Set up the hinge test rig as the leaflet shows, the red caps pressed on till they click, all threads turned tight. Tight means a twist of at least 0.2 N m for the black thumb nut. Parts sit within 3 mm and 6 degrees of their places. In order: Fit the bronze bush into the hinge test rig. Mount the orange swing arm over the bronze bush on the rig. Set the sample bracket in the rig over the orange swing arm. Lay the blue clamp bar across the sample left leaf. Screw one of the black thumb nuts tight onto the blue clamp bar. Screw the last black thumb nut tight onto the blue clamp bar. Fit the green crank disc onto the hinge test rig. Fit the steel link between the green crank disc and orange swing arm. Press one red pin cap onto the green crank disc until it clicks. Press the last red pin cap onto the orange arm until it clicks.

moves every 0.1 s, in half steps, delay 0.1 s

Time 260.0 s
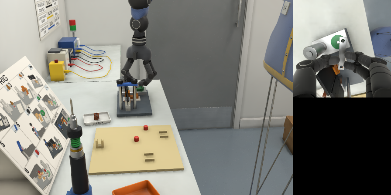C522 R492611566497600501595503468010t500482659i515515661m485515660e538477651

hold
hold
R501498498502502501500
R500502497502504501500
R500504497
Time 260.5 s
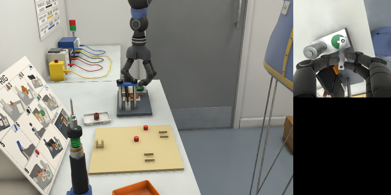C522 R491612566496600501594504467010t500482659i515515661m485515660e537477650

R500504497
R501504498
R504504498
R504506498502500504500
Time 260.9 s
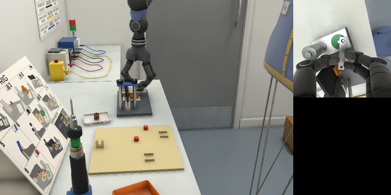C522 R491613566497600501594504466010t500482659i515515661m485515660e537478650

R502506497502500507500e501522508
R502506497502500507500e503530512
R503506500502500507500e505530514
R503506500502500507500e503524510
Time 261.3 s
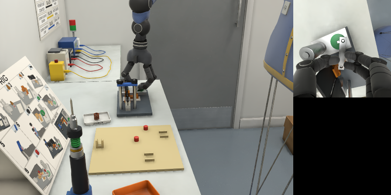C522 R491615565493600503594507466010t500482659i515515661m485515660e537481651

R504506498502500507500
R502506497
R502506497502500504500
R501504498
